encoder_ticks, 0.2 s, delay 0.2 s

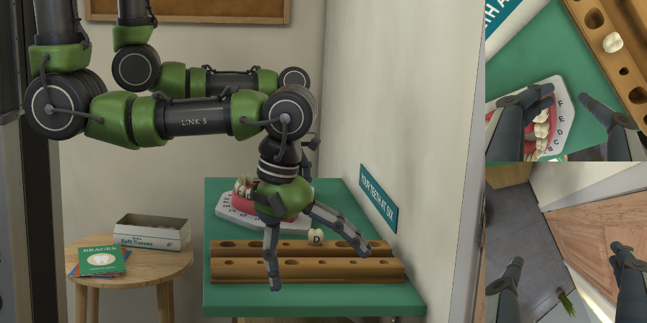R joints 6 -4 101 0 -107 0, 488 -264 169, 50 -5 -87, 86 -9 50, 126, tips 0 -75 146, 12 74 147, -12 74 147. L joints 11 -5 95 27 -102 50, 436 249 119, 22 11 -97, -47 -86 -21, 35, tips 0 27 145, 12 -26 146, -12 -26 146. Torso joints 845. Base. Camera 473 -1195 581, -10 96 -27, 99 11 2
2117,2007,3199,2046,825,2044,126,0,-75,146,12,74,147,-12,74,147,2172,1986,3130,2350,888,2614,35,0,27,145,12,-26,146,-12,-26,146,845,0,0,2048

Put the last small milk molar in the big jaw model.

2117,2006,3201,2047,825,2044,126,0,-75,146,12,74,147,-12,74,147,2048,2075,2981,2506,1139,3088,35,0,27,145,12,-26,146,-12,-26,146,845,0,0,2048
